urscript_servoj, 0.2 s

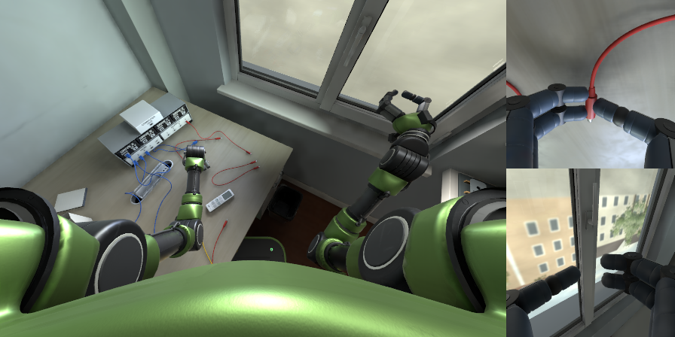R joints 36 0 140 1 -40 -90, 539 -437 1277, 99 9 14, -8 99 -10, 21, tips 0 -19 130, 12 19 131, -12 18 131. L joints 5 7 86 -17 -56 -146, 578 279 767, 5 -7 -100, 84 54 0, 4, tips 0 11 127, 12 -11 130, -12 -10 130. Torso joints 633. Base. Head 0 62. Camera 97 0 1620, 47 0 -88, 0 -100 0
servoj([0.6230, -0.0035, 2.4521, 0.0126, -0.7046, -1.5677]) # right
rq_move(213) # right
set_thumb([0.000, -0.019, 0.130]) # right
set_index([0.012, 0.019, 0.131]) # right
set_middle([-0.012, 0.018, 0.131]) # right
servoj([0.0824, 0.1223, 1.5057, -0.2996, -0.9785, -2.5448]) # left
rq_move(246) # left
set_thumb([0.000, 0.011, 0.127]) # left
set_index([0.012, -0.011, 0.130]) # left
set_middle([-0.012, -0.010, 0.130]) # left
set_torso([0.633])
set_base([0.000, 0.000, 0.0000])
set_head([-0.0007, 1.0811])

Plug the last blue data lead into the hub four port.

servoj([0.6219, -0.0028, 2.4507, 0.0107, -0.7045, -1.5669]) # right
rq_move(214) # right
set_thumb([0.000, -0.019, 0.129]) # right
servoj([0.0976, 0.0820, 1.5313, -0.2975, -0.9719, -2.5516]) # left
rq_move(255) # left
set_thumb([0.000, 0.000, 0.120]) # left
set_index([0.012, 0.000, 0.124]) # left
set_middle([-0.012, 0.001, 0.124]) # left
set_base([0.000, 0.000, -0.0002])
set_head([-0.0024, 1.0811])
